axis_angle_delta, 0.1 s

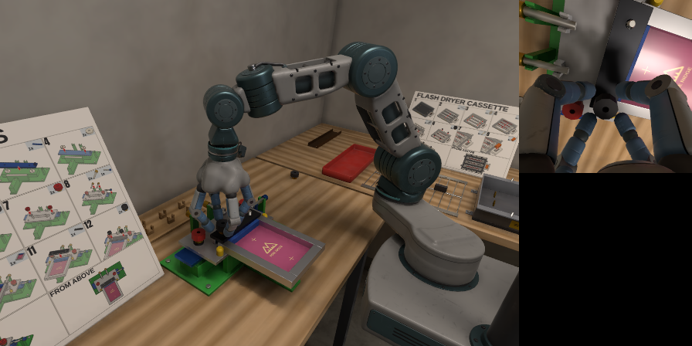R 474 224 128, 0 0 -100, -87 49 0, 42, tips 0 -30 157, 30 0 158, 0 30 157, -30 0 157. Base. Camera 78 683 551, 50 -75 -44, -82 -57 5

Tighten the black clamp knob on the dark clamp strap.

position: 0.0 0.0 0.1; rotation: 0.00 0.00 1.00 29.5; thumb: 0.0 0.0 0.0; index: 0.0 0.0 0.0; middle: 0.0 0.0 0.0
base: 0.0 0.0 0.0
